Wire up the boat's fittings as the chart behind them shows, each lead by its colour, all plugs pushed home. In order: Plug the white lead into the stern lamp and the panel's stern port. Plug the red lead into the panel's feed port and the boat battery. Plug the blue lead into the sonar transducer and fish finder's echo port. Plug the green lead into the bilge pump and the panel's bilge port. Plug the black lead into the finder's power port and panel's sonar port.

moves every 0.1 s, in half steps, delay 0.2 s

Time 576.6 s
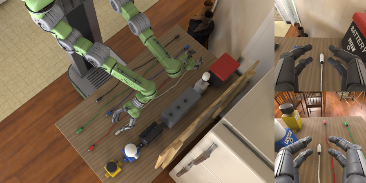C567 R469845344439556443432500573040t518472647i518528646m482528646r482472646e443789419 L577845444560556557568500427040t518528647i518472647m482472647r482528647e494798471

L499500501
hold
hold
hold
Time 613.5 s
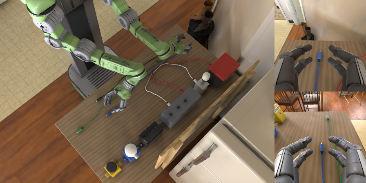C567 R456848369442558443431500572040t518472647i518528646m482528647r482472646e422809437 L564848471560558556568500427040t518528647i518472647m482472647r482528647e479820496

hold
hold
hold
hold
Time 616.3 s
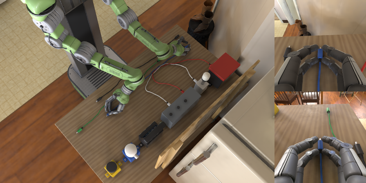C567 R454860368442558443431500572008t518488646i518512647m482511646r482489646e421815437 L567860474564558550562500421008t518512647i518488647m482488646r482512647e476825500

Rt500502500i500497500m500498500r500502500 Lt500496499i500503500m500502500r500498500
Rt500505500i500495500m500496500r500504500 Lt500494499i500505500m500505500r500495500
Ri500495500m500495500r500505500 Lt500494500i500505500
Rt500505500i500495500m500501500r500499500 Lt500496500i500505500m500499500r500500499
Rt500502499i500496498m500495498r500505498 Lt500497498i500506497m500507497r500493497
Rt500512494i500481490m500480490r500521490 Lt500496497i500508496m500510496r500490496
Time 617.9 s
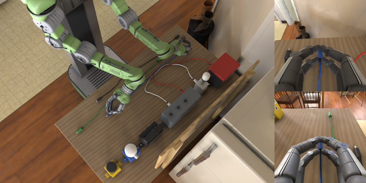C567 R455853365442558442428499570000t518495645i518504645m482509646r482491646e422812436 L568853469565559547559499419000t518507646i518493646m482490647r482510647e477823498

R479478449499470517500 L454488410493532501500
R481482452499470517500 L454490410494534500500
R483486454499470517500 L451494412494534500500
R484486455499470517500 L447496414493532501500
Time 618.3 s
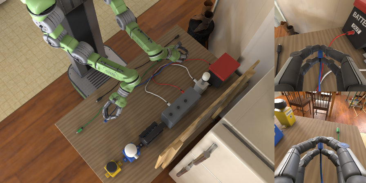C567 R452844352450551430416489552000t518495645i518504645m482509646r482491646e416814435 L560847448574561527537496407000t518507646i518493646m482490647r482510647e473822496

R484490458499470517500 L444496413493532501500
R485490460499470517500 L444496416493532501500
R485492460499470517500 L442496418493530501500
R488494460499470517500 L441496419493530501500
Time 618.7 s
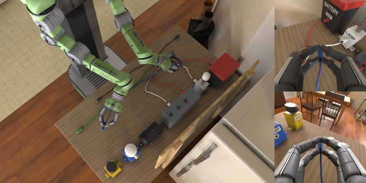C567 R449842343459546421409479536000t518495645i518504645m482509646r482491646e412815436 L550846430578562509517492402000t518507646i518493646m482490647r482510647e470822494

R489496461499470517500 L439498420493530501500
R489496464499470517500 L439498420493530501500
R489498467500470518500 L438496422493530501500
R490498468500470518500 L435496424493530501500
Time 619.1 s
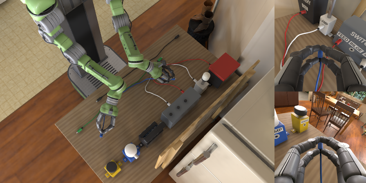C567 R447841332473541413407465513000t518495645i518504645m482509646r482491646e405818437 L536845410577562487493487401000t518507646i518493646m482490647r482510647e467822490

R493498468499470517500 L435496424493530501500
R495500470499470517500 L433496426493530501500
R493502471499470517500 L432496427493528501500
R492504473499470517500 L432498427493528501500
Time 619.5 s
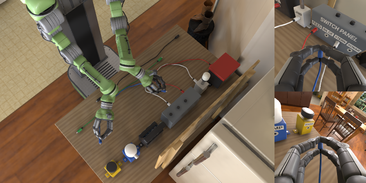C567 R446840325487538408412453493000t518495645i518504645m482509646r482491646e400818438 L522845392572561468472483405000t518507646i518493646m482490647r482510647e464822486

R493506474499470517500 L432498427494530503500
R494506476501472516500 L430498428494530503500
R496508477502472517500 L429496430493528501500
R497510479500470518500 L429498430493528501500
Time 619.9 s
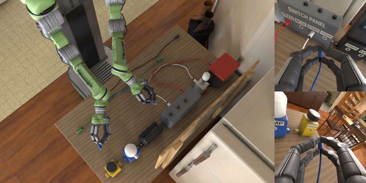C567 R445842318502537407422442475000t518495645i518504645m482509646r482491646e397818438 L507844375563560451453479414000t518507646i518493646m482490647r482510647e461821481

R497512479499470517500 L430502428494528500500
R497516479501470516500 L436506429494528500500
R503522476499474514500e501478477 L457514437496524501500e497496481
R508526476499480511500 L479522444496518501500
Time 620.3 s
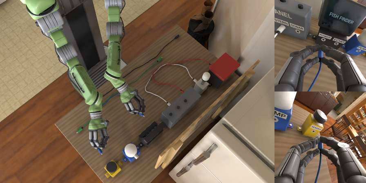C567 R445844314515539409435434461000t518495645i518504645m482509646r482491646e396816437 L494844361554558439439476424000t518507646i518493646m482490647r482510647e459819476

R514528482500488506500 L502526460
R514522485 L514524477
R509514495 L513514491
hold
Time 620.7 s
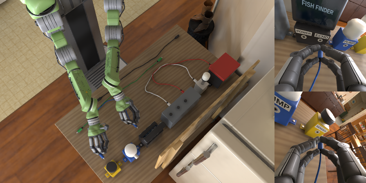C567 R447850308525540412447430453000t518495645i518504645m482509646r482491646e397813432 L488849348546557431430475433000t518507646i518493646m482490647r482510647e459817468

hold
hold
hold
hold
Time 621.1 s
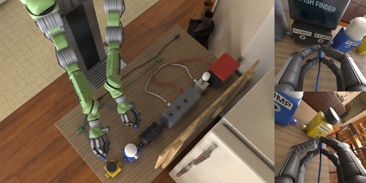C567 R448852307526540412447430453000t518495645i518504645m482509646r482491646e397814431 L489851346545556431430474433000t518507646i518493646m482490647r482510647e459817467

R501498501 L503500503
R503498503 L504500504
hold
hold
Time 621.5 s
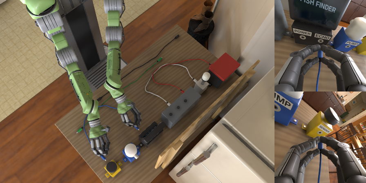C567 R448852307526540412447430452000t518495645i518504645m482509646r482491646e397814431 L490851346545556431430474433000t518507646i518493646m482490647r482510647e459817467

hold
R504496496 L504496496
R509496492501500501500 L509496489
R512498489 L512498486501498501500
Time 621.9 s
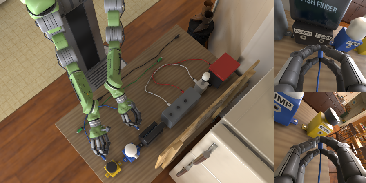C567 R448852307526540412447430452000t518495645i518504645m482509646r482491646e398814430 L490851347545556431430474433000t518507646i518493646m482490647r482510647e460817467

R510500491 L511500488
R510498491 L509498489
R510496493 L509498492
R509498495 L509496492
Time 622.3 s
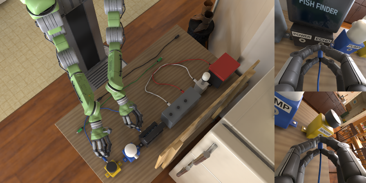C567 R450852305525541412448430452000t518495645i518504645m482509646r482491646e400814427 L492851343546557432431475432000t518507646i518493646m482490647r482510647e461814463

R507496493 L509498495
R507498493 L509496495
R510496493 L510496493
R512494492 L512496492
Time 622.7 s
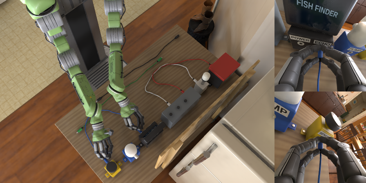C567 R452852303525541412448430452000t518495645i518504645m482509646r482491646e401813426 L494851341546557432431474432000t518507646i518493646m482490647r482510646e461813461

R513494488 L515496489
R515494487 L515496487
R516494485497500500500 L515496487
L513498491
